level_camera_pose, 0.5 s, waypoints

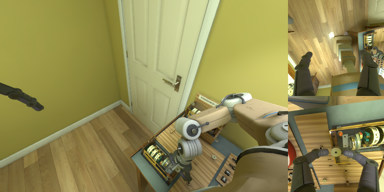R 165 653 204, 0 100 0, -53 0 85, 34, tips 0 -26 130, 0 25 130. L -332 208 169, 0 100 0, 87 0 50, 126, tips 0 75 146, 0 -74 147. Base. Head -30 40. Camera 738, 0 65 76, 100 0 0
R541663301500600500447500585034t500500500i500500500 L417552292500600500587500550126t500500500i500500500 B500500500 E500500

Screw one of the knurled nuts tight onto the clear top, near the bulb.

R541663301500600500400500491034t500501499i500501500 E501500
